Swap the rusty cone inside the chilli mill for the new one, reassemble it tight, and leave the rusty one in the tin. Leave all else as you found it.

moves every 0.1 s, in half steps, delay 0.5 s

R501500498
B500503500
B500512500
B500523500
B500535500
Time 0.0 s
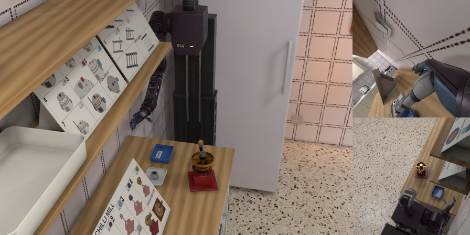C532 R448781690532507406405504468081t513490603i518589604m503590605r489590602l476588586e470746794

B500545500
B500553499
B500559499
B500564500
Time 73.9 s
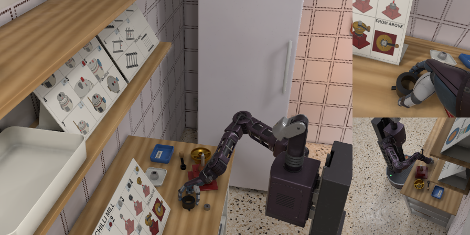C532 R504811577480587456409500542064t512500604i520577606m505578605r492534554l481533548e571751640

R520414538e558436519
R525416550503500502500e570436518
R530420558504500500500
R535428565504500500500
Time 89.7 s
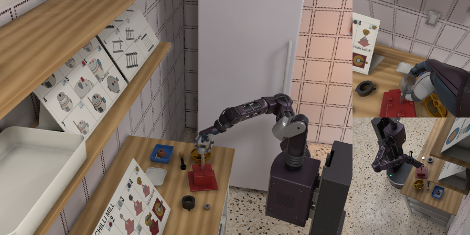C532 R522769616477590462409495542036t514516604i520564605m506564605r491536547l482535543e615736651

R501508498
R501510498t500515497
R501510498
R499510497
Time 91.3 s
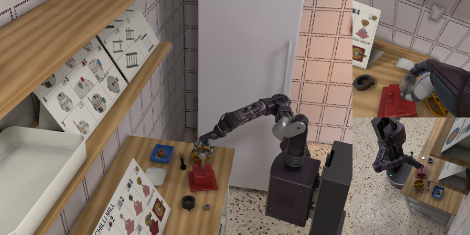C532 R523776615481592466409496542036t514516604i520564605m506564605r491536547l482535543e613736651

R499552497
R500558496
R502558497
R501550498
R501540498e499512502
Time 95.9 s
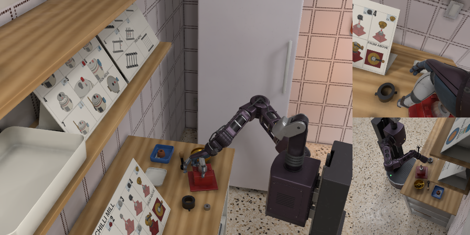C532 R510786590480590460409498542069t512498605i520580605m506580605r492534556l482533550e586736646

hold
R501500498
hold
R501502498
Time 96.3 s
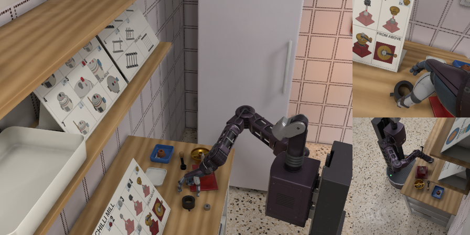C532 R504800578481589458409500542069t512498605i520580605m506580605r492534556l482533550e572746641

R499516497
R500532496500502500500
R502536497
R501532498
R501518498
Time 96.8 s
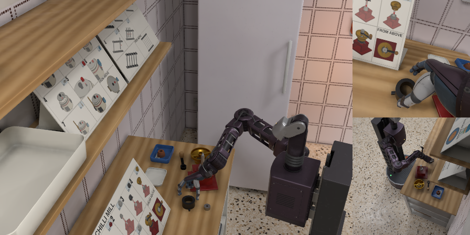C532 R504803577481588457409500542069t512498605i520580605m506580605r492534556l482533550e572748640

hold
hold
Rt500504500i500495500m499495500
hold
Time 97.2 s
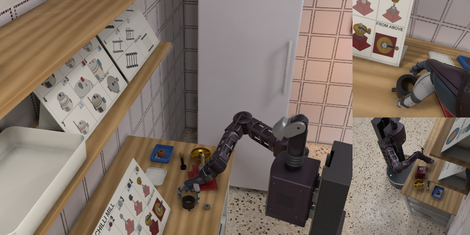C532 R504809577480588457409500542069t512498605i520580605m506580605r492534556l482533550e571752640

Rt500504500i500495500m500495500
Rt500503500i500495500m500495500
Rt500503500i500495500m500495500
Rt500504500i500495500m500495500
R501500498i500501500m500501500
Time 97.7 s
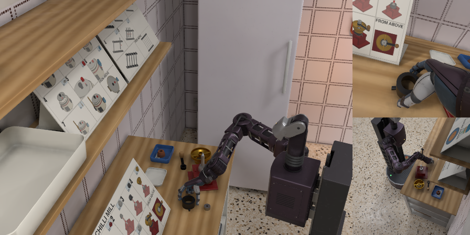C532 R504810577480588457409500542068t512499605i520579605m506579605r492534556l482533550e571754640

Rt500501500i500499500m500499500
Rt500507500i500496500m500496500r500500499l500500499
Rt500513500i499492500m500493499r500500497l501500498
Rt500515499i499492500m500492499
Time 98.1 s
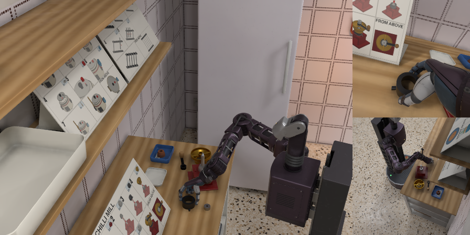C532 R504810577480588457409500542057t513504605i520573605m505573605r492534556l482533550e571754640

Rt500515499i499491500m500492499l501500498
R501496498r500500498l501500498
R500474500r500500498
R501448503t501515499r500500498l500500498e507456504
R506418510e518434508
R511400517r500500498l500500498e531422510
R514390524e543422513
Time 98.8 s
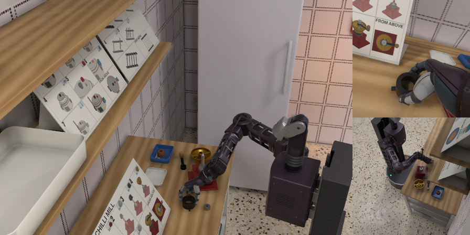C532 R504810577480588457409500542052t513506605i520571605m505571605r492533553l483533548e571754640

R515388527e551426512
R516388529r500501498l500501499e554432510
R518392533e559442510
R524402548e570456514
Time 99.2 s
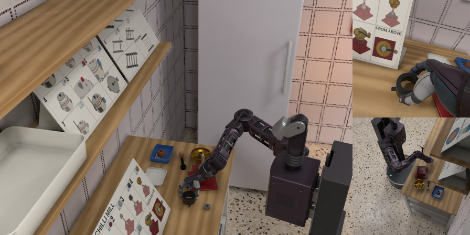C532 R504802579480588457410500543052t512506605i520570606m505571605r492533551l482533546e573747641

R533418564e580474517
R539444581e589498524
R544468593e593520526
R547486597t502515499r500501499l500501499e590532523
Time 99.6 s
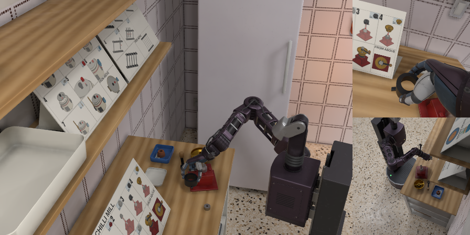C532 R507780584480588457409500543052t512506605i520570606m505571605r492533549l482533544e582733643

R544498591e583532516
R531512560e556528510
R517524532
R506520510r499501500
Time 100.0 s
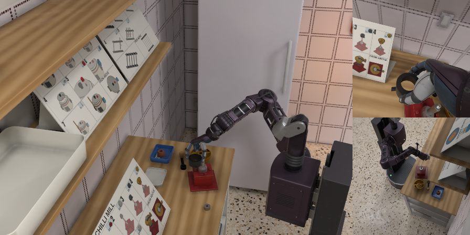C532 R513764596480588457409500542052t512506605i520570606m505571605r492534548l482534544e597727647

hold
R501500498
hold
hold
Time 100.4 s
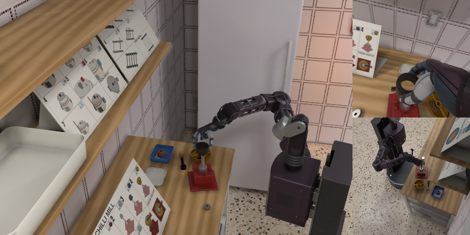C532 R521764614480588457409500542052t512506605i520570606m505571605r492535547l482535543e613733650

R499518497
R498538499498502499500
R498554499
R500560500
R501564498
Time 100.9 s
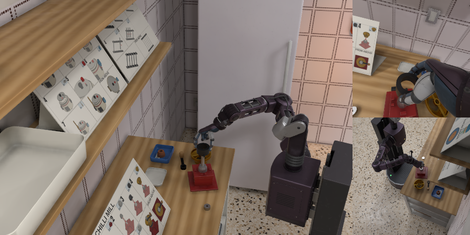C532 R522767616480588457409500542052t512506605i520570606m505571605r491536547l482535543e614735651

R502566497
R500560496
R501546498
R501528498
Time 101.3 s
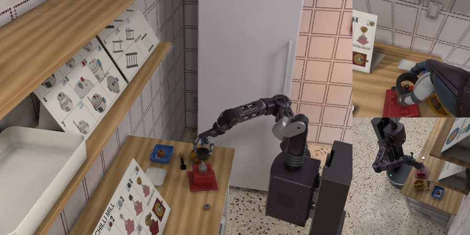C532 R522775616480588457410501543052t513506605i520570606m505571605r491536547l482535543e614738651

hold
hold
hold
hold
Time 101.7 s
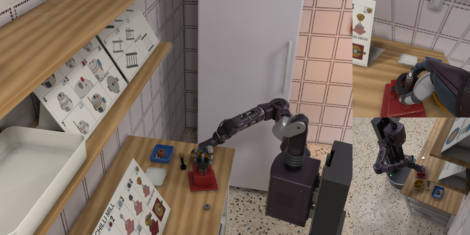C532 R522787616480588457410501543052t513506605i520570606m505571605r491536547l482535543e614743652

R500500496502500501500
R500502496
R500504496
R499506497
R499508497
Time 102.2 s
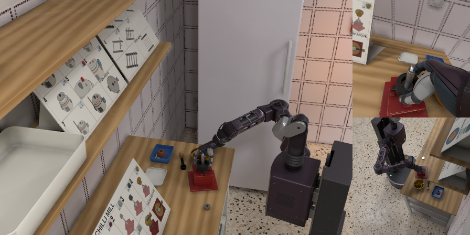C532 R522790616480588457410501543052t513506605i520570606m505571605r491536547l482535543e613744652

R501510498e498500499
R501508498e498500499
Re504498500
hold
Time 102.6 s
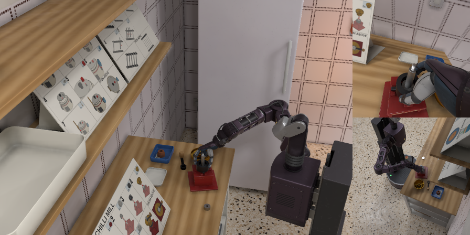C532 R522791616480588457410500543052t513506605i520570606m505571605r491536547l482535543e613745653

hold
hold
hold
hold
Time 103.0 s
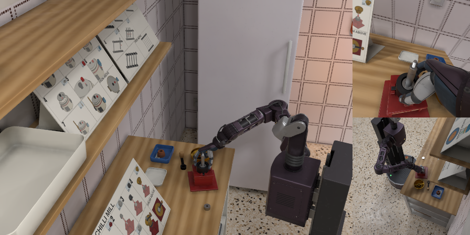C532 R522793616480588457410500543052t513506605i520570606m505571605r491536547l482535543e613745653

R500500496
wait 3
R499502497t501508500i500496500m500496500
Rt500499500i500500501m500499500
Rt500498500i500502500m500502500
Rt500496500i500504500m500504500
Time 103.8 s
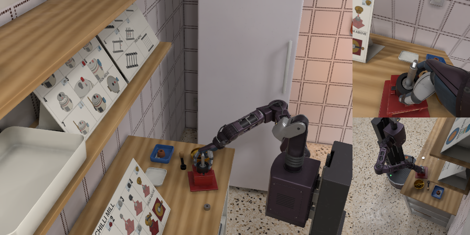C532 R522793616480588457410500543053t513505605i520571606m505571605r491536547l482535543e613745652

Rt500496500i500504499m500505500
hold
Rt500499500i500503500m500503500r500500501l500499503
Rr500498505
Rr500499504l500498505
Rl500500503
Rr500500502l500500503
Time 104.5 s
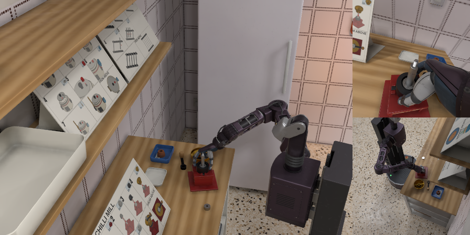C532 R522793615480588457410500543061t513501605i520575606m505575605r491536547l482535543e613745652

hold
R501486498r500500502
R501462498r500500502l501500501
R499440497
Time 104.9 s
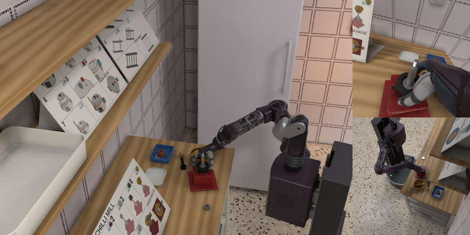C532 R522793615480588457410500543064t513501605i520577606m505577605r491534551l481533547e613745652

R499426497r500500502
R499422497
R501420498l500499501e507464495
R500442516503504499500e509472496
R502480547506512497500
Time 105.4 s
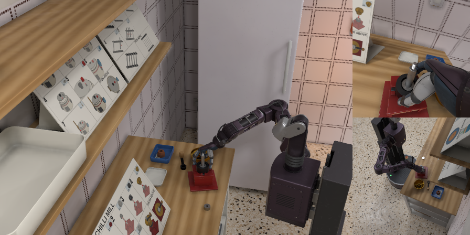C532 R522790616480588457410500543064t513501605i520577606m505577605r491534554l481534549e613744652

R501522576507518495500
R502550591507522495500
R503564593508524493500
R503568593510524494500
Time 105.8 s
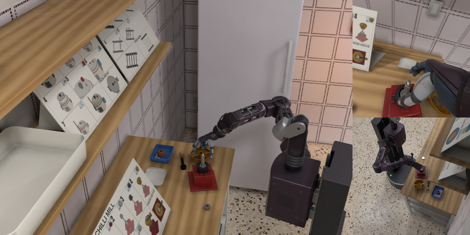C532 R522775616480588457410500543064t513501605i520577606m505577605r491534555l482533550e614738652

R502566591510524494500
R503566589510524494500
R504560571507520495500
R502552542506512497500
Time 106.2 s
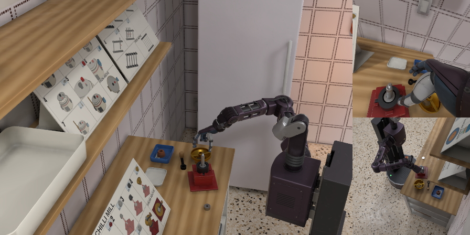C532 R522777629478590463415501552064t513501605i520577606m505577605r491534555l482533550e617739652

R500538516e493504501
hold
R500502500
hold
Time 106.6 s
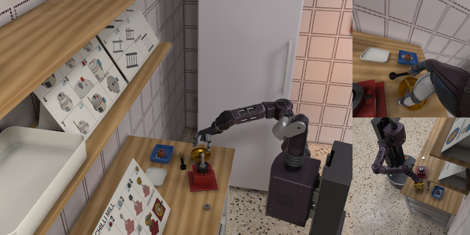C532 R523790648477593472424501566064t513501605i520577606m505577605r491534555l482533550e618744652

hold
hold
hold
hold
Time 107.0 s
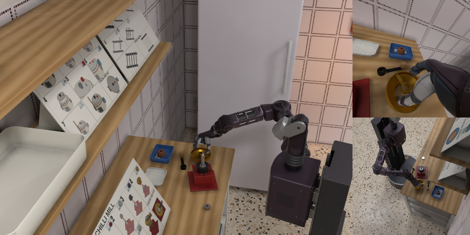C532 R523798654477594476428500569064t513501605i520577606m505577605r491534555l482533550e617746653

R499498497
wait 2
R499512497t500511500i500491500m500488500
R500528500
R500534500t500510500i500491500m500493500
R501528498t500503500i500497500m500497500
Rt500499500i500500499
R499504497t500504499i500498499m500496499r500500499l501500499
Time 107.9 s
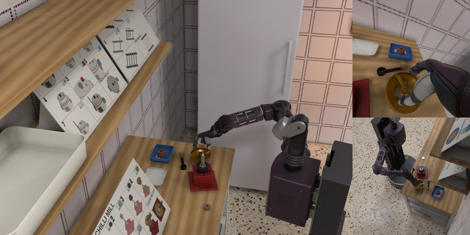C532 R523798654477594476428500569063t513501605i520577606m505577605r491534555l482533550e617745653

R499500497t500502500m500499500r500499500l501500500
Rt500505499i500496500m500497499l500500499
Rt500499500i500499500m500501500l500500501
Rt500504500i500495500m500495500
